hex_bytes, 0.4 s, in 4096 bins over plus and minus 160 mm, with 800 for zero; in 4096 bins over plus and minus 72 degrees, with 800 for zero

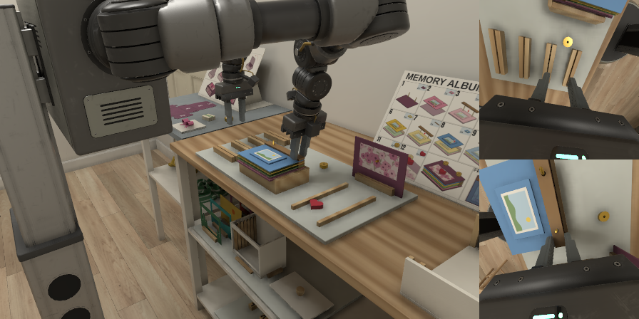R 137 414 937, -11 98 19, 84 -1 54, 22. L -32 379 1149, 0 100 0, -84 0 -54, 36. Base. Camera 512, -2 41 91, 100 5 0

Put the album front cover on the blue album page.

8148067A1800800800AC5800800800800800800AC7800800800
